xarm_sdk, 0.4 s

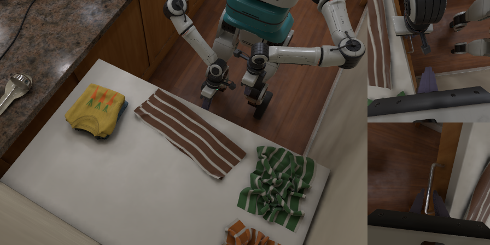R 525 -7 722, 40 1 -92, 92 1 40, 28. L 438 143 911, 0 0 -100, -100 -1 0, 0. Base. Camera 1209 274 2121, -38 -22 -90, -49 87 0
right.set_servo_cartesian([525.4, -7.5, 722.2, 156.7, -0.1, 90.6])
right.set_gripper_position(186)
left.set_servo_cartesian([438.0, 143.1, 911.0, 179.8, 0.0, -89.6])
left.set_gripper_position(0)
base.move(0.0, 0.0, 0.0)

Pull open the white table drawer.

right.set_servo_cartesian([524.6, -7.1, 722.9, 156.8, -0.1, 90.6])
right.set_gripper_position(0)
left.set_servo_cartesian([438.0, 143.1, 911.0, 179.7, 0.0, -89.6])
base.move(0.1, 0.0, 0.0)
